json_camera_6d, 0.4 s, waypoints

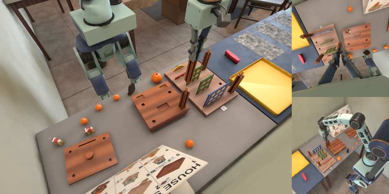R 171 -149 562, 5 58 82, -86 44 -26, 7. Base. Camera 629, -4 -58 -81
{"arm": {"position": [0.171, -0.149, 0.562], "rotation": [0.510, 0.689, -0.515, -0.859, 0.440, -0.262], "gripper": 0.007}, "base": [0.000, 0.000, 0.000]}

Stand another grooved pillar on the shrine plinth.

{"arm": {"position": [0.056, -0.041, 0.533], "rotation": [0.489, 0.701, -0.520, -0.871, 0.419, -0.254], "gripper": 0.000}, "base": [0.000, 0.000, 0.000]}
